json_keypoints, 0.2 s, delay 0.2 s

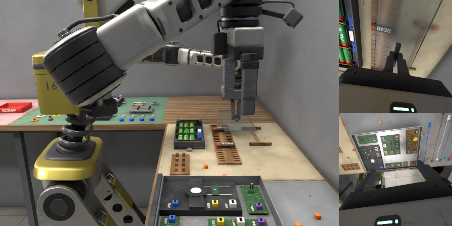R 330 -399 315, 0 0 -100, 0 -100 0, 110. L 508 244 86, 0 1 -100, 99 -13 0, 11. Base. Camera 177 -937 449, 6 96 -27, 100 -7 -3
{"right": {"points": [329.9, -399.0, 435.2, 329.9, -333.9, 315.2, 329.8, -463.9, 315.1]}, "left": {"points": [507.5, 243.3, 205.5, 523.4, 242.1, 85.6, 492.5, 246.1, 85.5]}, "base": [0.0, 0.0, 0.000]}

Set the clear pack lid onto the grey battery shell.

{"right": {"points": [329.7, -399.1, 435.2, 329.7, -334.1, 315.2, 329.6, -464.1, 315.2]}, "left": {"points": [412.6, 258.2, 205.7, 422.1, 257.5, 85.7, 402.3, 260.0, 85.8]}, "base": [0.1, 0.0, 0.000]}
